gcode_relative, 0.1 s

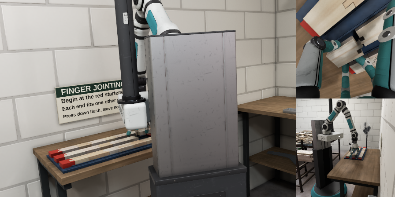R 466 87 59, 0 -2 -100, 91 41 -1, 48, tips 0 -31 147, 105 -34 136, 19 26 146, -19 26 147, -99 -33 140. Base. Camera -933 277 439, 97 -16 -15, -17 -98 -7

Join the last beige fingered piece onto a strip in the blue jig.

G91 G1 X-0.7 Y2.2 Z-1.9 A0.0 B0.3 C0.0 S32.5
